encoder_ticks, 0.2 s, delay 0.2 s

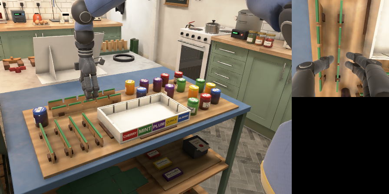R joints -39 117 6 94 -53 19 -10, 636 -755 89, 0 0 -100, -52 86 0, 33, tips 0 -30 177, 15 26 178, -15 26 178. Torso joints 712. Base. Camera 424 172 525, -5 -90 -43, -100 3 5
1607,3384,2119,3112,1443,2260,1931,33,0,-30,177,15,26,178,-15,26,178,712,0,0,2048

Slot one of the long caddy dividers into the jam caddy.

1596,3379,2122,3113,1454,2250,1934,22,0,-27,176,15,26,178,-15,26,178,712,0,0,2048
